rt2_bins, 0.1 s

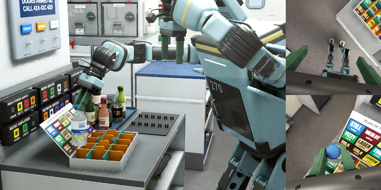R 681 -52 237, 53 14 -84, 26 -96 0, 29. L 401 163 435, 0 0 -100, 0 -100 0, 110. Base. Camera 916 1370 639, -31 -92 -25, -95 32 0

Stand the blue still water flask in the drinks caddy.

0 128 129 122 129 128 128 198 128 128 128 128 128 128 0 128 128 128
